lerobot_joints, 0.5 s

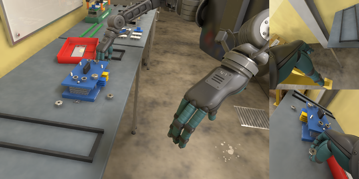R joints 88 111 -108 120 94 -37 -19, 375 -478 27, 0 2 -100, 93 37 0, 23, tips 15 28 124, 24 66 126, 7 65 125, -10 41 58. L joints 59 56 -39 126 57 -98 51, 496 235 229, 0 0 -100, -100 0 0, 96, tips 15 12 123, 21 -106 124, 4 -106 125, -12 -107 122. Torso joints 262. Base. Camera 792 433 533, -46 -69 -56, -85 53 5
{"right_j1.pos": 88.1, "right_j2.pos": 111.3, "right_j3.pos": -107.5, "right_j4.pos": 119.8, "right_j5.pos": 93.8, "right_j6.pos": -37.3, "right_j7.pos": -19.5, "right_grip.pos": 24, "right_thumb_x.pos": 15.0, "right_thumb_y.pos": 28.0, "right_thumb_z.pos": 124.3, "right_index_x.pos": 23.9, "right_index_y.pos": 66.3, "right_index_z.pos": 125.8, "right_middle_x.pos": 6.6, "right_middle_y.pos": 65.0, "right_middle_z.pos": 125.1, "right_ring_x.pos": -10.4, "right_ring_y.pos": 41.5, "right_ring_z.pos": 58.3, "left_j1.pos": 59.0, "left_j2.pos": 56.3, "left_j3.pos": -39.5, "left_j4.pos": 125.9, "left_j5.pos": 57.3, "left_j6.pos": -98.0, "left_j7.pos": 51.4, "left_grip.pos": 100, "left_thumb_x.pos": 15.1, "left_thumb_y.pos": 12.0, "left_thumb_z.pos": 123.1, "left_index_x.pos": 21.1, "left_index_y.pos": -105.7, "left_index_z.pos": 124.2, "left_middle_x.pos": 4.0, "left_middle_y.pos": -106.2, "left_middle_z.pos": 125.3, "left_ring_x.pos": -12.5, "left_ring_y.pos": -106.9, "left_ring_z.pos": 121.5, "t1.pos": 262.0, "forward.pos": 0.0, "left.pos": 0.0, "turn_left.pos": 0.0}

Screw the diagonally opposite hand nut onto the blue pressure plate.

{"right_j1.pos": 94.9, "right_j2.pos": 99.2, "right_j3.pos": -96.9, "right_j4.pos": 105.6, "right_j5.pos": 119.1, "right_j6.pos": -65.3, "right_j7.pos": -55.4, "right_grip.pos": 7, "right_thumb_x.pos": 15.9, "right_thumb_y.pos": 43.1, "right_thumb_z.pos": 120.3, "right_index_x.pos": 22.9, "right_index_y.pos": 58.3, "right_index_z.pos": 122.8, "right_middle_x.pos": 5.9, "right_middle_y.pos": 57.6, "right_middle_z.pos": 122.1, "right_ring_x.pos": -10.4, "right_ring_y.pos": 42.3, "right_ring_z.pos": 55.9, "left_j1.pos": 59.0, "left_j2.pos": 56.3, "left_j3.pos": -39.5, "left_j4.pos": 125.8, "left_j5.pos": 57.3, "left_j6.pos": -97.9, "left_j7.pos": 51.3, "left_grip.pos": 100, "left_thumb_x.pos": 15.1, "left_thumb_y.pos": 12.0, "left_thumb_z.pos": 123.1, "left_index_x.pos": 21.1, "left_index_y.pos": -105.7, "left_index_z.pos": 124.2, "left_middle_x.pos": 4.0, "left_middle_y.pos": -106.2, "left_middle_z.pos": 125.3, "left_ring_x.pos": -12.5, "left_ring_y.pos": -106.9, "left_ring_z.pos": 121.5, "t1.pos": 262.0, "forward.pos": 0.0, "left.pos": 0.0, "turn_left.pos": 0.0}
